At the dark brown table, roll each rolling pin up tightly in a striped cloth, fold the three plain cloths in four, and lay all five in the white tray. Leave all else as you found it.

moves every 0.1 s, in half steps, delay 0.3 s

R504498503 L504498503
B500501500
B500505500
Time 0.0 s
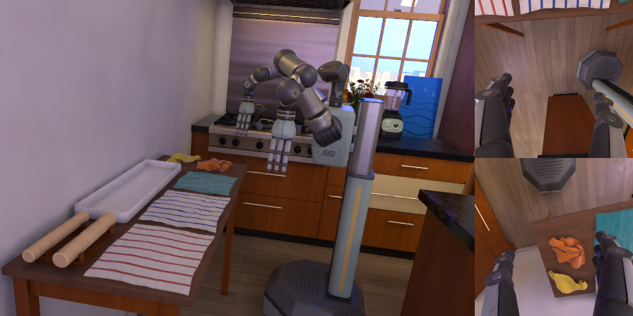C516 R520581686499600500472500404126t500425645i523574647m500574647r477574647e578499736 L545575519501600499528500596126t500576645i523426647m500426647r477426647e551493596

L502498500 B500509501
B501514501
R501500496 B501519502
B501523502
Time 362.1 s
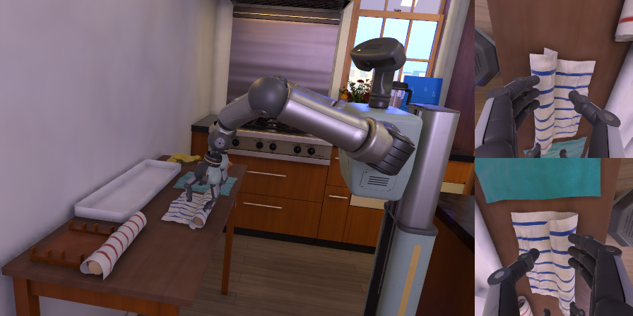C516 R483616565471596504595529487040t500470645i523528646m500527647r477527647e548518614 L478618522471596504405471514040t500530645i523472647m500472647r477473647e524517456

R502498500502500527500t500507498i500497499m500496499r500496499 L502498498504500529500t500493498i500503499m500503499r500504499
R502502500502500527500t500502500i500498500m500498500r500497500 L502500500504500527500t500498500i500502500m500502500r500503500
R502506500502500527500t500505500i500496500m500496500r500495500 L502504500503500525500t500495500i500505500m500505500
R502508498503500525500i500496500m500497500 L502508500503500523500t500499500i500501500m500501500r500500501
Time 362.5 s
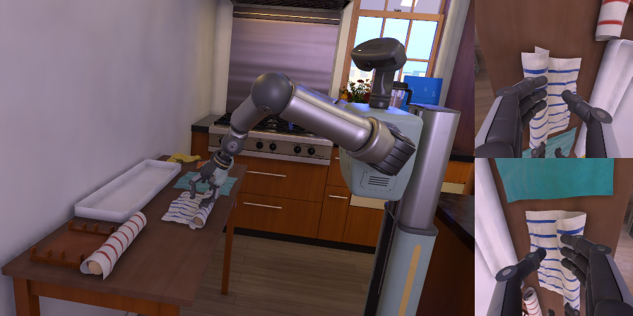C516 R483614565452588507587548488024t500478645i523520646m500519647r477520647e550517617 L478616522452587507414451512024t500522645i523480647m500480647r477480647e525515454

R502510500504500519500t500503499i500499499r500498499 L502512498502500518500t500494498i500503499m500503499r500503499
R502512500504500515500t500509497i500496499m500495499r500495499 L502514498502500514500t500499500i500501500m500501500r500501500
R502516500503500510500t500500501i500501500m500501500r500499500 L502516500503500510500t500498500i500501500m500501500r500503499
R500518500501500506500t500504499i500499500m500498499r500498499 L500516500501500506500t500494498i500503499m500503499r500505498
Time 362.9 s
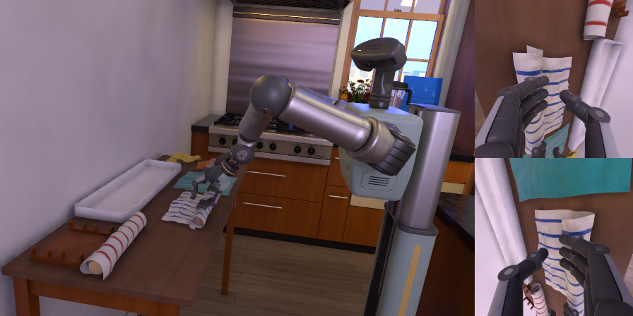C516 R483616565438578509577563489015t500483645i523516646m500516646r477515646e549519617 L478618522438578509423437511017t500518644i523483646m500483646r477484647e524517455

R500514500t500497501i500500501m500501500r500502500 L500516500t500488495i500507498m500507498r500508497
R500512500t500498501r500502501 L500514500500500502500t500501500i500500501m500500501r500499500
R494508499m500501501r500502501 L494506501t500499500i500501500m500501500r500500501
R488504500500500502500e497502496 L488500502t500507503i500497501m500497501r500495502
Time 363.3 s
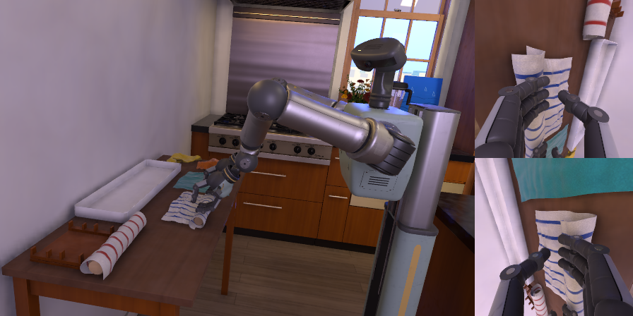C516 R482620565434574510574567490011t500486644i523515646m500514646r477513646e548522617 L477621522434575510426433511008t500512643i523486645m500487645r477489645e523520457

R484504502r500502501 L484500502500500502500i500497501
R484504502500500502500m500502501r500503501 L484502502t500504502
R484504502i500503501m500503501 L484502502i500497501m500497501
R481504504500500502500r500504501 L484504502502500502500i500496502e499504504
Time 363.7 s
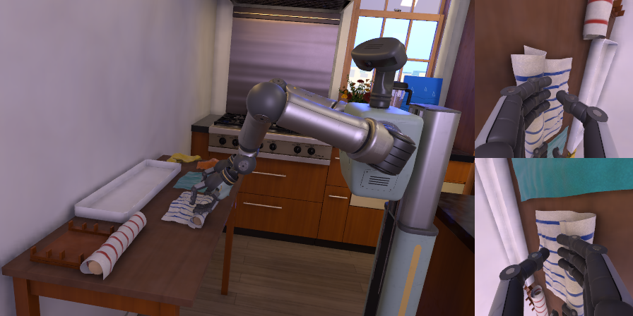C516 R480620566433574510573568489012t500484645i523513646m500513646r477513646e547522616 L474622522433574509427432511010t500515644i523487646m500487646r477487646e523521457

R481506504 L484504502r500497500
R484506502501500504500i500504502m500504501r500504501 L484504502500500502500m500497501r500497500
R483506504501500506500r500505501 L484504502501500506500i500495501m500496501r500497501
R483506504501500508500 L484504502501500508500r500496502e493526495
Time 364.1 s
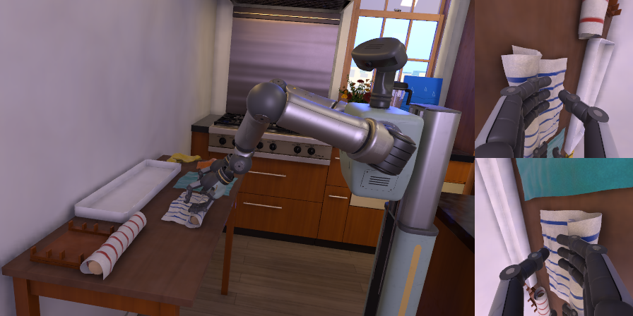C516 R476620566432573510572568489012t500484645i523513646m500513646r477513646e547523616 L471622523432573510428431511012t500517645i523487646m500487646r477487646e523521457

R484506502503500510500i500504501m500504501 L484504502503500510500e493528491
R484504502503500510500 L484504502503500510500m500496501e493530491
R484504502503500510500 L484504502501500510500e494524499
R483504504502500512500m500503501r500504501e495524505 L484504502501500510500e497514506
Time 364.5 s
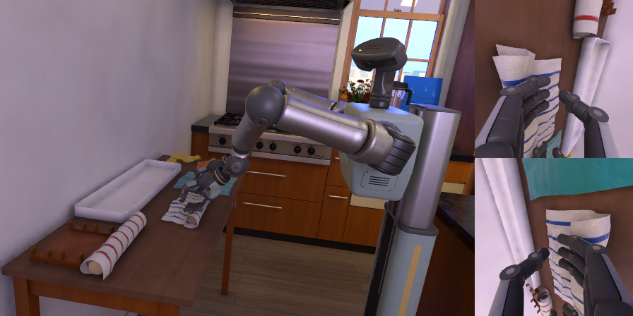C516 R471620567428569510568572490013t500484645i523515647m500515647r477514646e546525615 L466622523428569510432428510013t500517645i523485647m500485646r477485647e522524457

R485504504501500510500i500502500e498528512 L484504502502500512500m500497501
R485504504501500510500e499526510 L486502502502500512500
R483506504503500508500r500503501e497520504 L486502502501500508500m500498501r500498500e496520503
R483506504501500506500m500501500 L484504502501500506500e495526495
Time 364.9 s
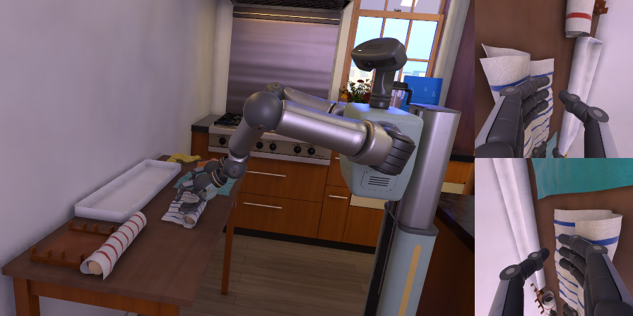C516 R467620567424564511563577490015t500484645i523516647m500516647r477515647e546528616 L462622524424564511437423509015t500517645i523484647m500484647r477484647e521527457

R484506502501498504500i500501500 L484504502i500499500m500499501r500499500e497520494
R484504502 L484504502r500499500e497520494
R486504502 L484502502500500502500
R485504504499500504500m500500499r500501501 L484502502i500499500m500501500
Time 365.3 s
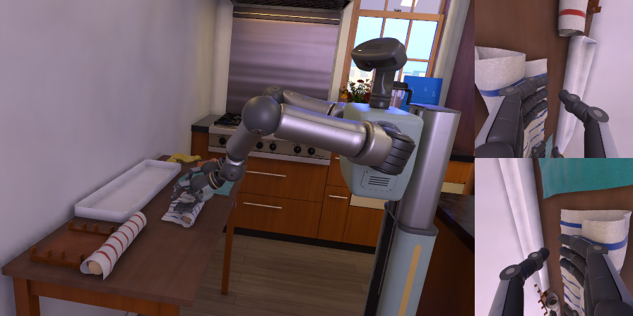C516 R463620568421560512560580491015t500484645i523516647m500516647r477516647e545530616 L458622525421560512440420508016t500517645i523484647m500483648r477484647e520530456

R485504504i500501499r500501500 L486502502m500501499
R486504502 L486502502500500502500i500501500m500502499r500500499
R492504503i500500499r500499499 L492502501
Ri500501500 L498502500502500502500r500501500
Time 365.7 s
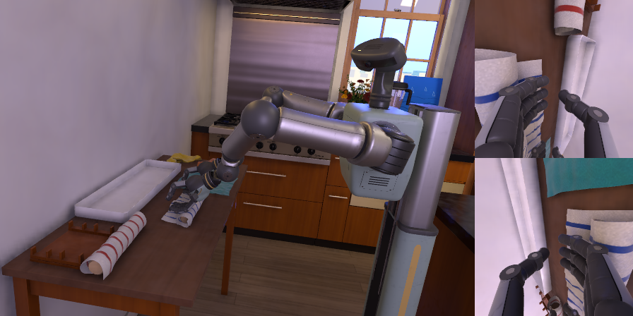C516 R459620569420559511559581491014t500484645i523516647m500515646r477517648e545531616 L454622525421560511441420509015t500517645i523484647m500483648r477484647e520532456

Rm500500501
Ri500501501r500499500
Lm500500499
Rr500499500
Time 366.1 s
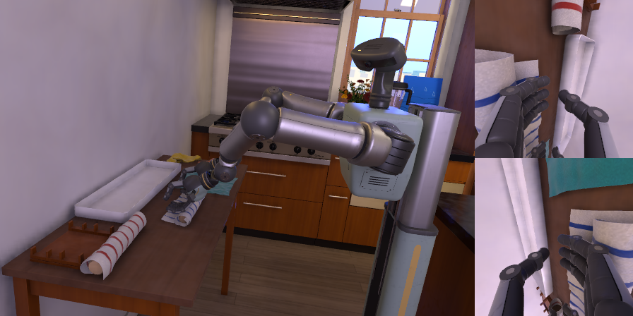C516 R458620569420559511559581491015t500484645i523515646m500516646r477516647e545531616 L453622525420559512441419508014t500517645i523485647m500485647r477485646e520532456

Rm500499500 L502500498i500499500
hold
R502500498 L502498498
R502490498 L502488498
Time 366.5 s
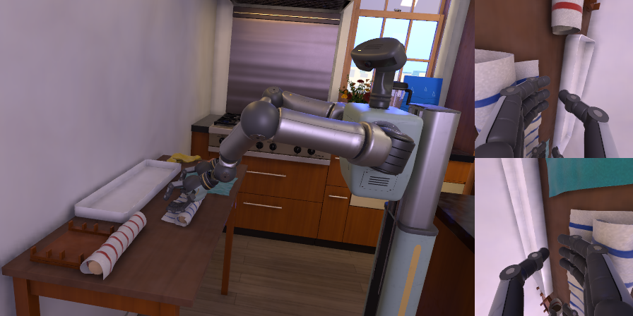C516 R458621569420559512558581491014t500484645i523515647m500515647r477515647e545532616 L453622525420559512441419508013t500517645i523485647m500486646r477485647e520532456

R504478499 L504478499m500498501
R510474497500500498500 L512472500500500498500m500499501
R519476496499500494500i500499500 L520476499499500494500i500501500
R525484497499500490500 L527484496497500490500
R529492496500500488500 L531492496498500488500m500501500
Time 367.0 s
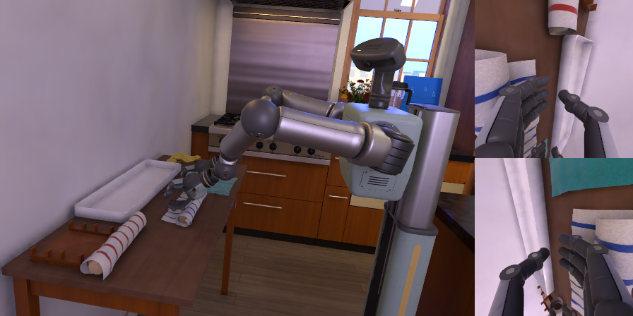C516 R458617568421560511559580492014t500484645i523516647m500515647r477515647e545530616 L453619525421560512441420508014t500517645i523484647m500484647r477485647e521530455

R531496494498500486500 L533496494498500486500
R533498494498500486500 L535498495498500486500
R533498494498500486500 L535498495498500486500
R529500494498502488500 L529500498498500488500
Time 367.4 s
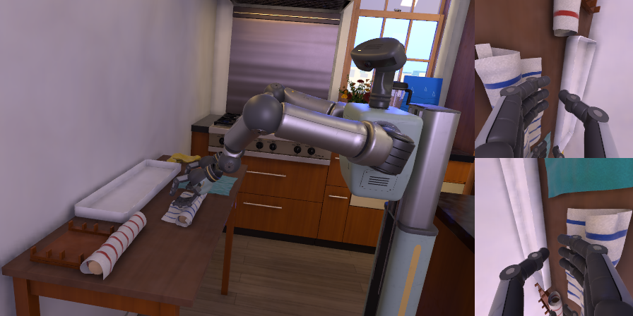C516 R464616568426567511566575491014t500484645i523515647m500515647r477515647e547527617 L460617524426567511434426510014t500517645i523485647m500485647r477485647e521527453

R521504497499502490500e499494494 L522504499499500492500
R514510498499500494500 L516510498499500494500
R506514499 L508514497
R504518499 L502518500
